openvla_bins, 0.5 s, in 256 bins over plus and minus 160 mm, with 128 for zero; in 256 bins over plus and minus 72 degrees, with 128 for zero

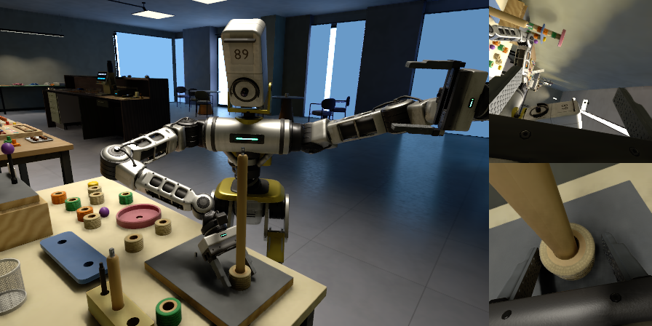R -13 285 751, 49 79 -38, -75 16 -64, 72. L 315 -128 584, -99 -7 10, 3 -91 -41, 110. Base. Camera 533, 2 -96 -28

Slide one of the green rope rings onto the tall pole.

111 110 142 128 129 128 167 128 128 128 128 128 128 255 128 128 128
